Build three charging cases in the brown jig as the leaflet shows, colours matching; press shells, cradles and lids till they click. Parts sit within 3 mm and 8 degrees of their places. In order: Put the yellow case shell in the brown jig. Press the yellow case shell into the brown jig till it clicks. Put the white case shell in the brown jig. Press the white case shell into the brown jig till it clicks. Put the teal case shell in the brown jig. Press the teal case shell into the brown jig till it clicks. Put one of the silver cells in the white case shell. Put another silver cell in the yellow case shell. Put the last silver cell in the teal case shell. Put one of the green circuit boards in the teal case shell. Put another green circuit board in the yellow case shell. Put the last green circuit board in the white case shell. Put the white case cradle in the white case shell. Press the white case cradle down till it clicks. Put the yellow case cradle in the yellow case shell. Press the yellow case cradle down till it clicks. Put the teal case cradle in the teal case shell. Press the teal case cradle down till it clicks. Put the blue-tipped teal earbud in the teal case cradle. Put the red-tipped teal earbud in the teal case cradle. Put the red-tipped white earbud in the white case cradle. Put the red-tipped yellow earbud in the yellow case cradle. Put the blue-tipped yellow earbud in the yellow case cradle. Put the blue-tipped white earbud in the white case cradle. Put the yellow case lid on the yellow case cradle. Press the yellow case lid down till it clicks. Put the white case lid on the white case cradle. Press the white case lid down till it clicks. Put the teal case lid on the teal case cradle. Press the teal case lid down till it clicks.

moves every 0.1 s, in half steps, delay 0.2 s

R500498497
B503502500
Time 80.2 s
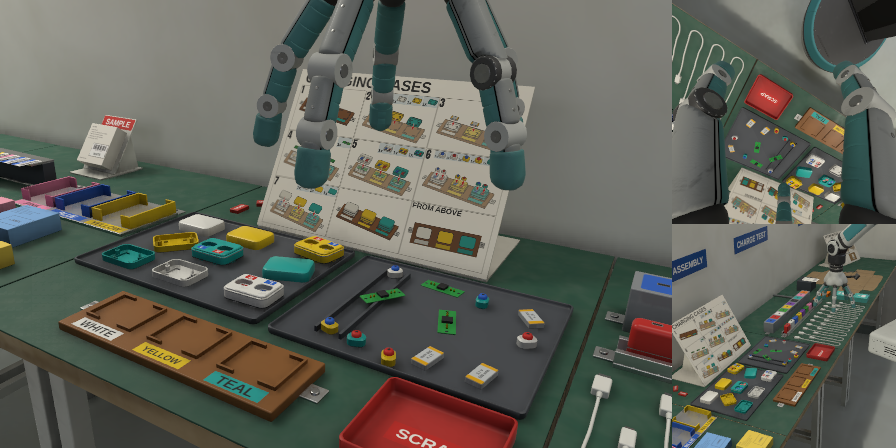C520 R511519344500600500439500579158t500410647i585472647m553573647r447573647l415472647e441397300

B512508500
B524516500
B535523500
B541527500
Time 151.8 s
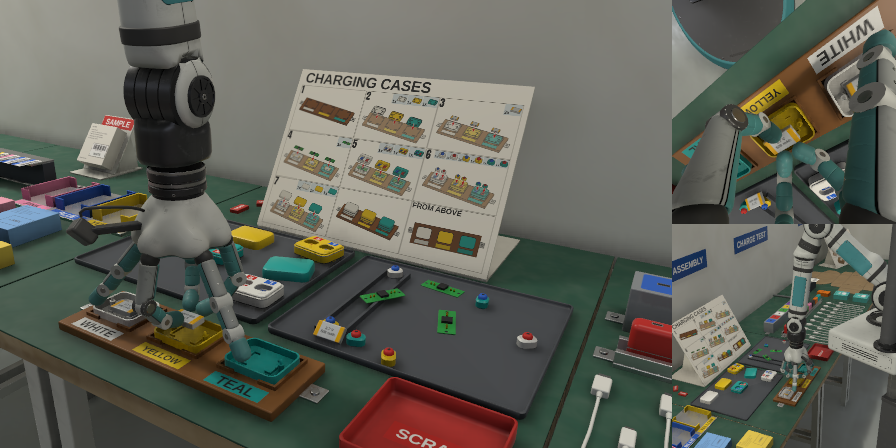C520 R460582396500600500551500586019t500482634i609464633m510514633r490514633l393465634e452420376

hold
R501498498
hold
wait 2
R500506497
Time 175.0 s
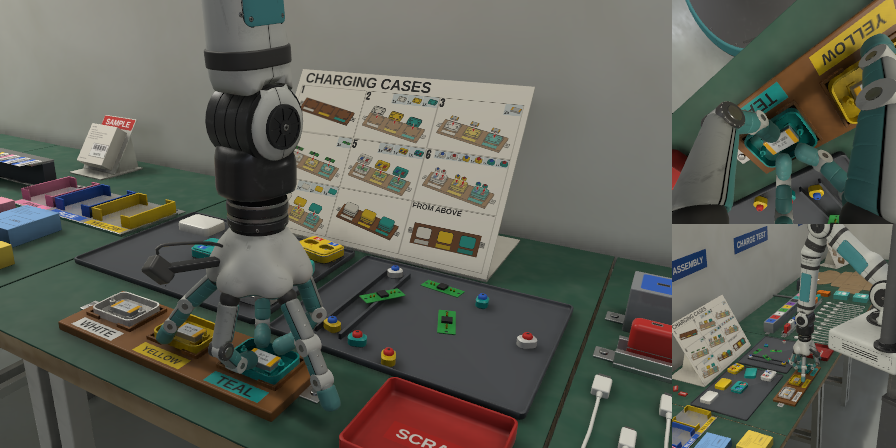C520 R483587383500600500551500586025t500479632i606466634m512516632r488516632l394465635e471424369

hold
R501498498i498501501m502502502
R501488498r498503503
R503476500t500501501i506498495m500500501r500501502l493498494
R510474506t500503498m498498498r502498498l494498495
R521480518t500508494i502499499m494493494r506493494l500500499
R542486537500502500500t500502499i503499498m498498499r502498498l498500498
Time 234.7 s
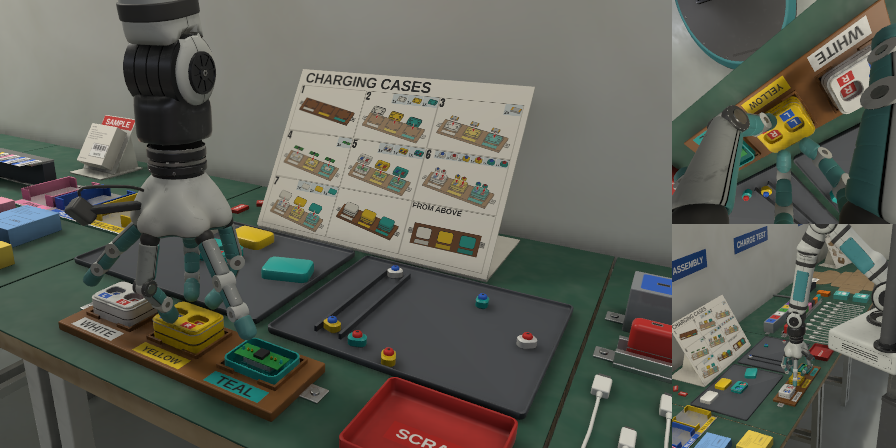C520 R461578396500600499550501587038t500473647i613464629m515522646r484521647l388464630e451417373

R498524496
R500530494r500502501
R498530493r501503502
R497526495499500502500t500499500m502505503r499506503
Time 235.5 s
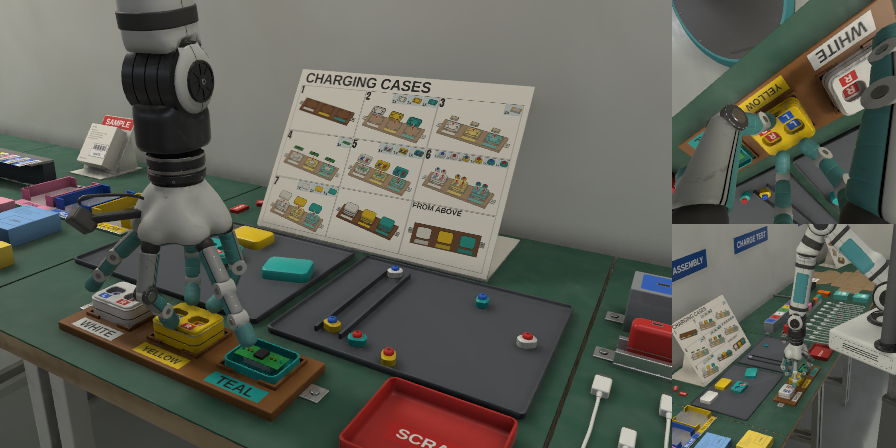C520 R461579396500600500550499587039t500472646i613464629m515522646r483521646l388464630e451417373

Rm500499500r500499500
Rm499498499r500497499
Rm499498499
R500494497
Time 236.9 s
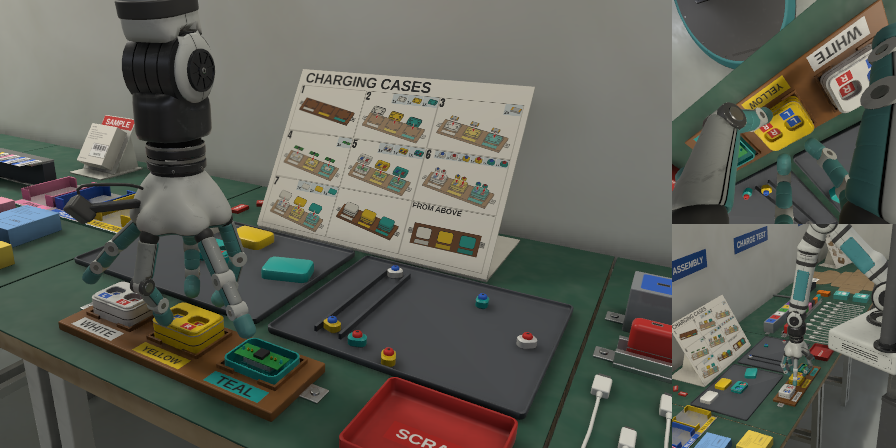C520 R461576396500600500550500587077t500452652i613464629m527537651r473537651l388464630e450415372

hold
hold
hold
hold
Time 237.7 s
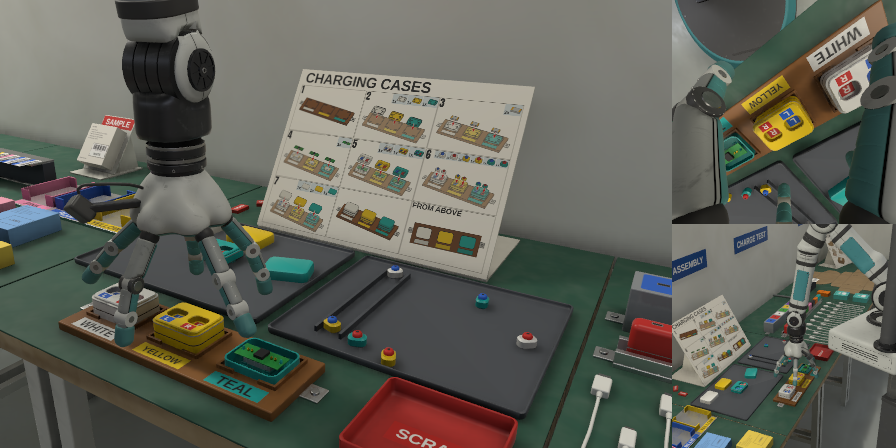C520 R461576398500600500546500589158t500414647i613464629m552572646r448571647l388464630e449415372

R494494580500442500500t500507500m494491500r506492500
R495496585500438500500t500505500m494491500r506492500
R495496588502434501500t500504500m493491500r506491500
R492498588502434501500t500505500m493491500r507491500
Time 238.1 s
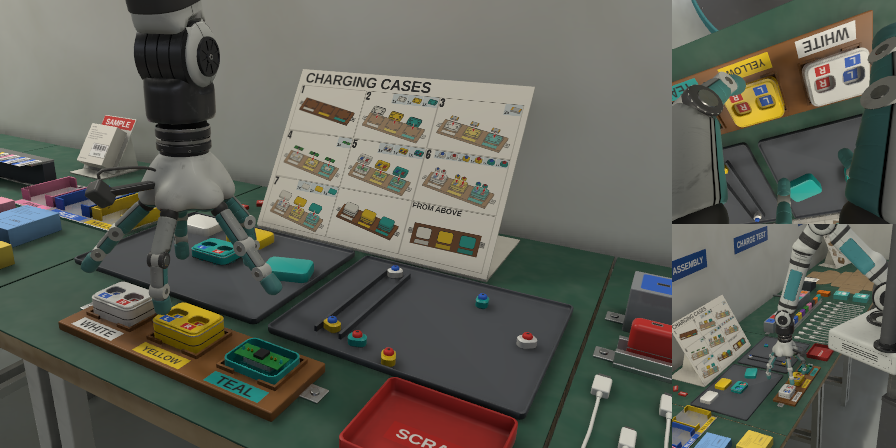C520 R459574413500600499510501599134t500426647i613464629m545561647r455561647l388464630e446418377

R493498587500436500500t500506500m493491500r507491500
R495498588501436498500t500507500m493491500r507491500
R494500590503434500500t500507500m493491500r507491500
R493502587502436501500t500508500m494492500r506491500
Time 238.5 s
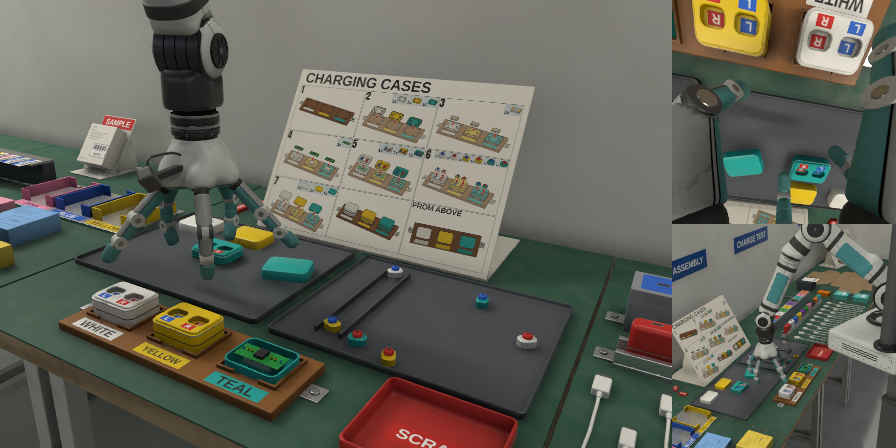C520 R458574432500600499462501592112t500433647i613464629m536550646r463551647l388464630e444425383

R493508581502440501500t500508500m497496500r503496500
R495516573502446501500t500508500m498497500r502497500
R495524551500460500500t500504500r501498500
R498526530501476498500t500505500
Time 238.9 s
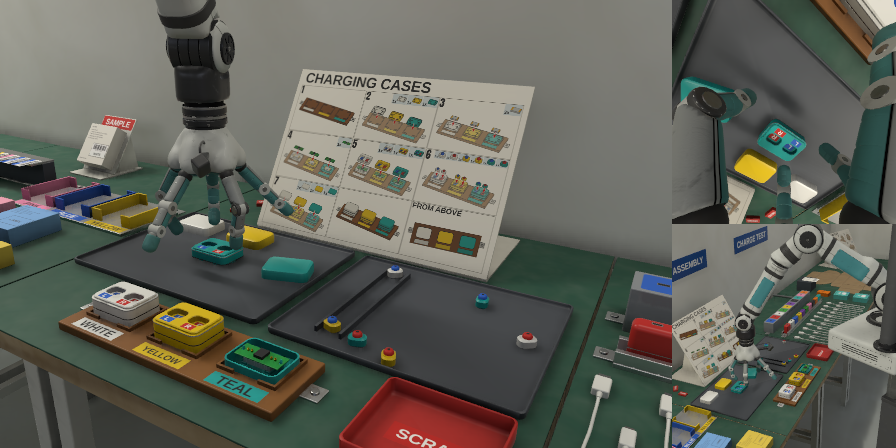C520 R457576451500600499424500565092t500443647i613464629m530542647r469542647l388464630e443434391

R499516513503488500500m499498500r502498500
Rt500513498i496501503m493491498r507491498l501500501
R500498497t500502500i500499500m500499500r501500500l499499499
Rt500499500i501499499m502502500r498502500
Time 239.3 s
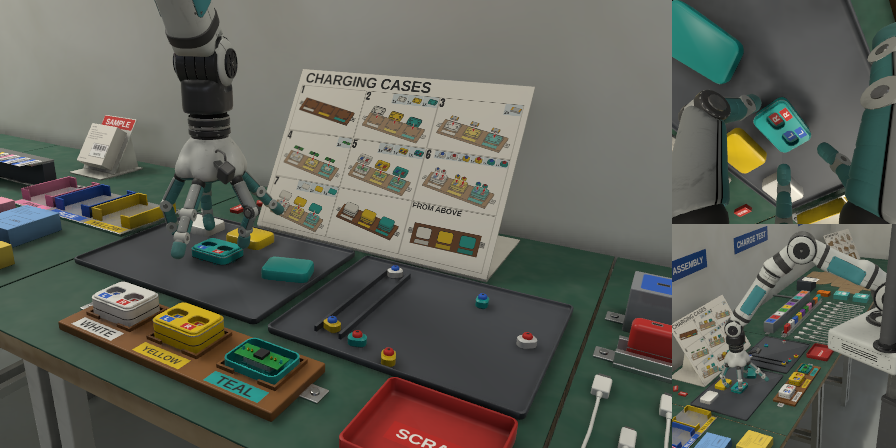C520 R456580458500600500414500551084t500449647i613464629m529540647r471540647l388464630e443439393

Rm503504501r497504501
Rl499500499
hold
hold
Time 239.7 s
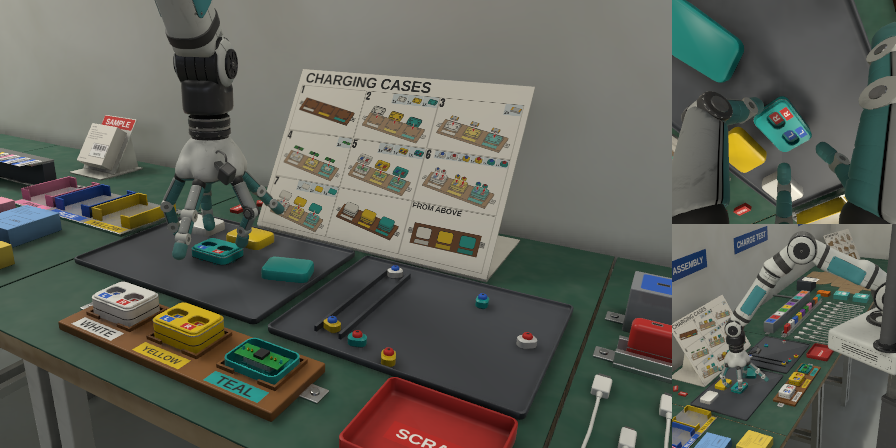C520 R456580458500600500414500551083t500450647i613463629m529540647r471540647l388463630e442439393

hold
R500506497
R500514497
R500520497
R500518497
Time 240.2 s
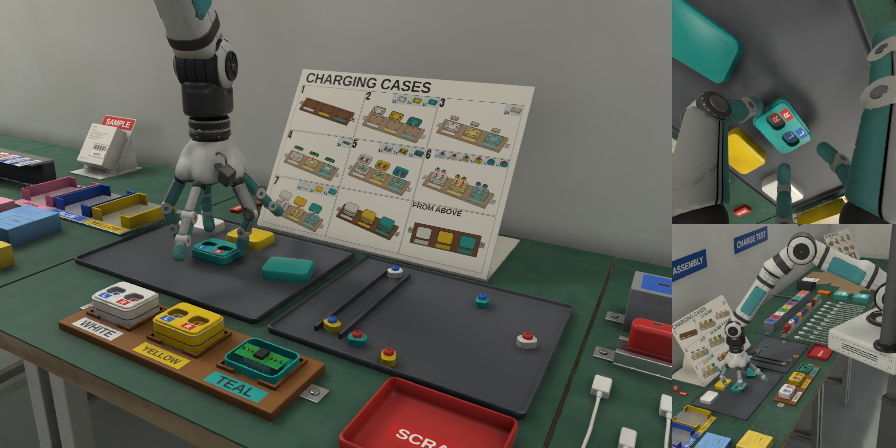C520 R456582458500600500414500551083t500450647i613463629m529540647r471540647l389464631e443441394

R500514497
R500508497
R500502497
hold
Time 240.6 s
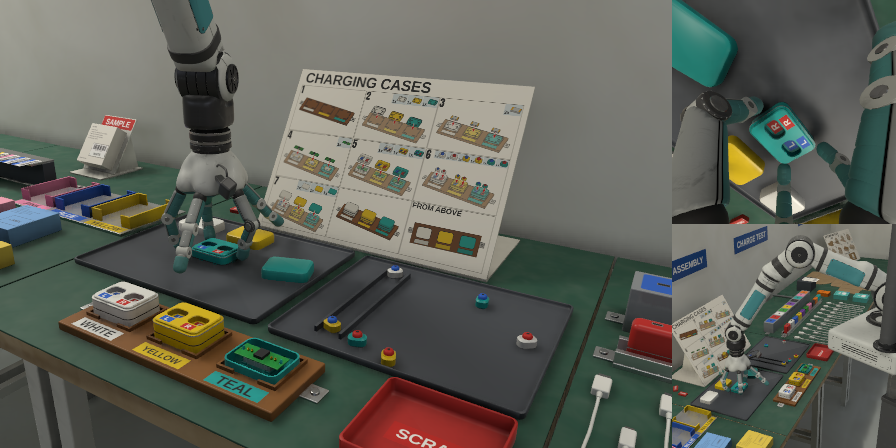C520 R456586458500600500414500551083t500450647i613463629m529540647r471540647l389464631e443443395

Rt500502500m499499500r501498500
Rt500505500m497496500r503496500
Rr503496500
Rt500505499m497496499r503496498
Rt500505497m497496497r503495496
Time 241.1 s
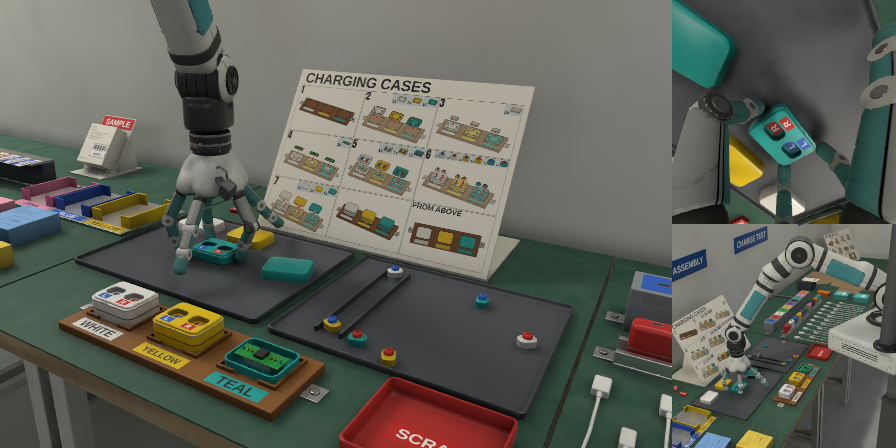C520 R456586458500600500414500551076t500454647i613463629m527537647r473537647l389464631e443443395

Rt500504496m497496496r503496496
Rt500503500i499500501m499498500r501498500
Rt500504501i496502504m498498501r502498501l501500501
Ri494502505l502501502
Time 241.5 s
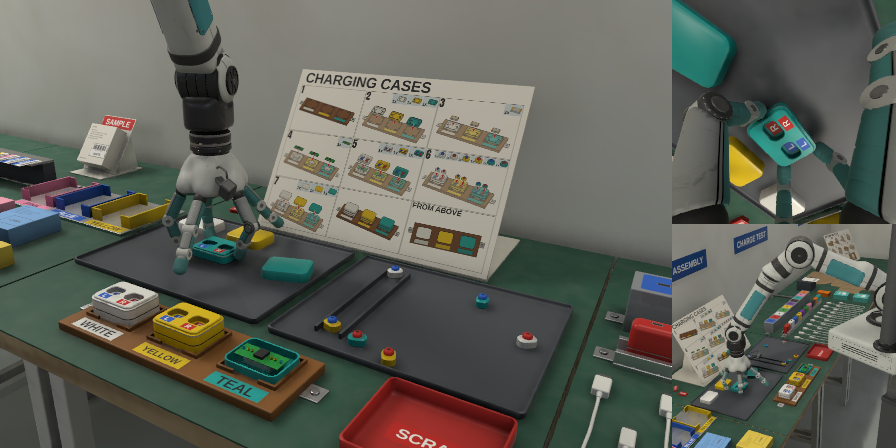C520 R456586458500600500414500551072t500456644i613463629m526535644r474535644l389464631e443443395

Ri494502505m498497500r502497500l503501503
Rt500504499i494502505
hold
Ri496501503l502501501
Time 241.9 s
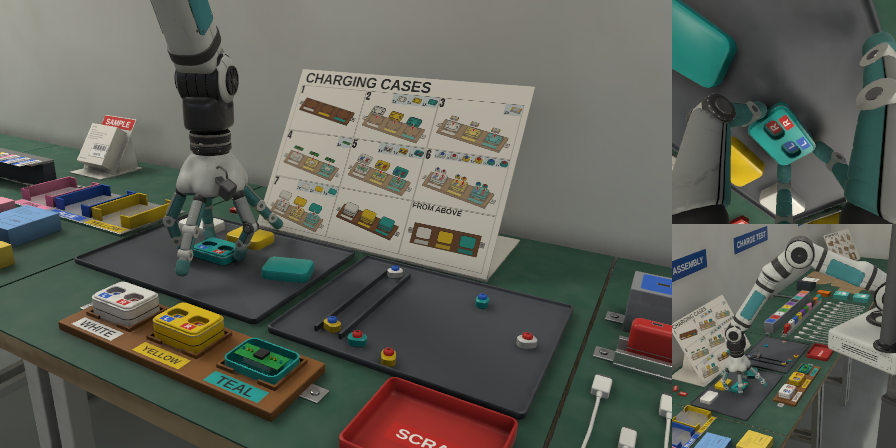C520 R456586458500600500414500551072t500456646i606465635m526536646r474535646l392465633e443443395

R500494497
R500480497l502501501
R501466496i499501501l504501503
R503458487
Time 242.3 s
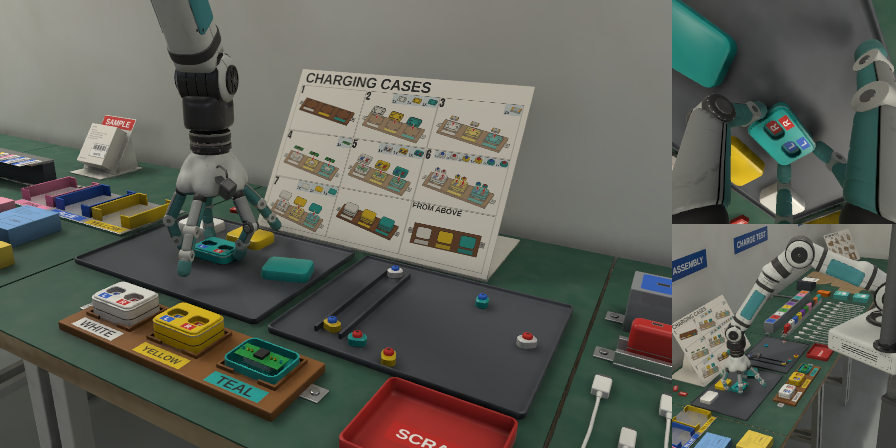C520 R456584458500600500414500551072t500456646i603466637m526536646r474536646l394466635e443442395

R508456472
R516462448
R525470426
R529482411
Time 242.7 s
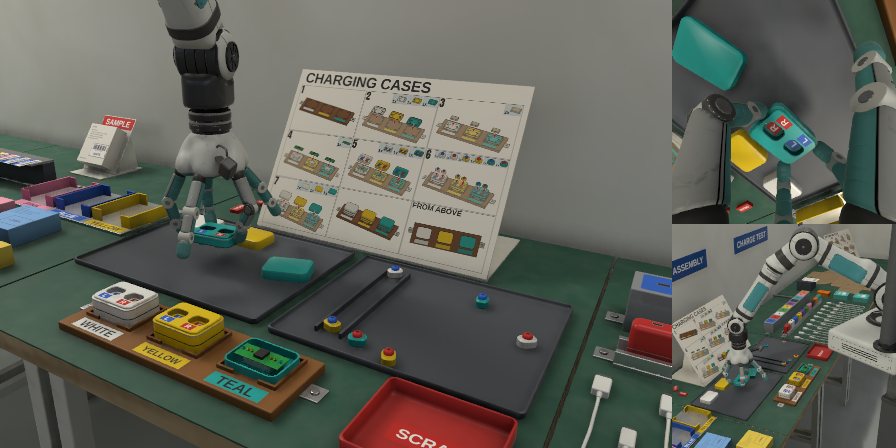C520 R458576452500600500414500551070t500457646i602467638m526536646r475534645l398467638e444433390

R532490406497500500500
R531496403
R531498403
R531498403
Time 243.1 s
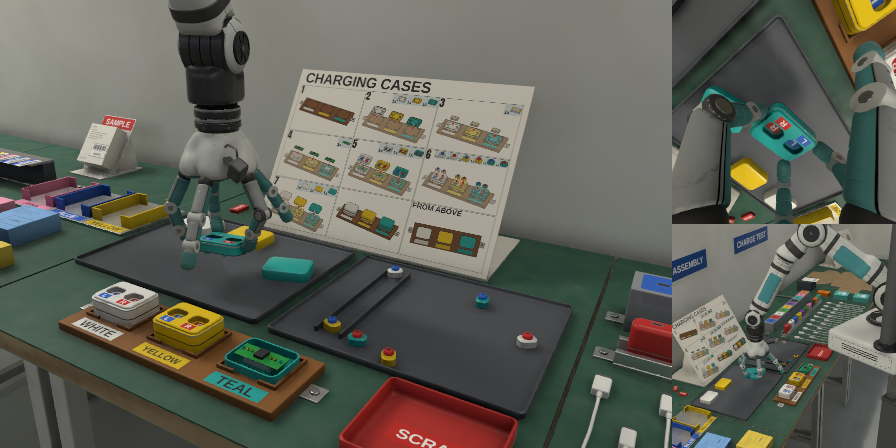C520 R465574432500600499414500551070t500457646i602467638m526536646r476533645l398467638e448424382

R533498404
R534498403
R533498401
R531498403497500500500
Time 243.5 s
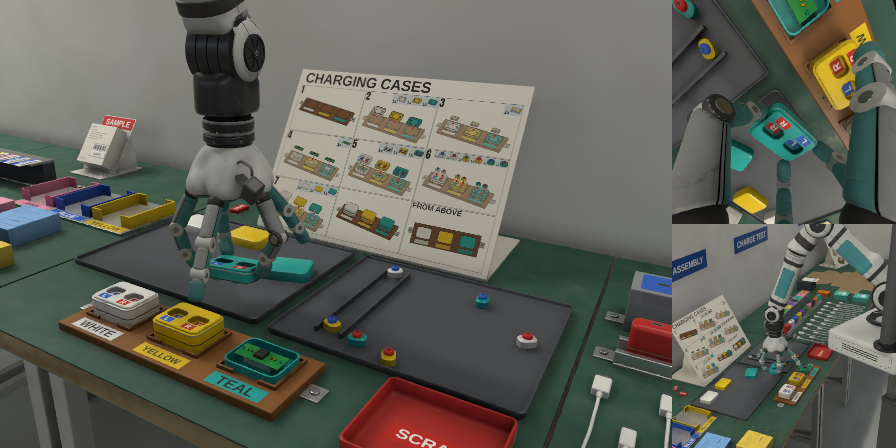C520 R472574412500600499414500551070t500457646i602467638m526536646r476533645l398467638e454418374

R532500406
R531502410
R527506417
R520508440498500499500
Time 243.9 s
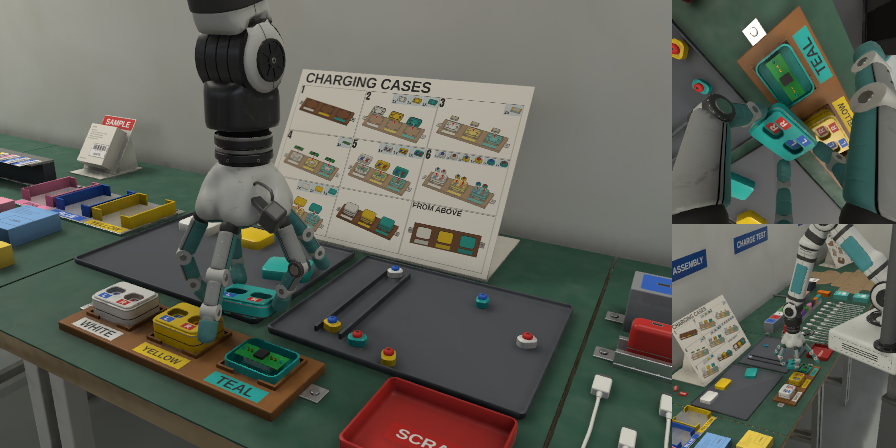C520 R479574391499600499414500551070t500457646i602467638m526536646r476533645l398467638e461415366

R513510464
R504506483
hold
hold
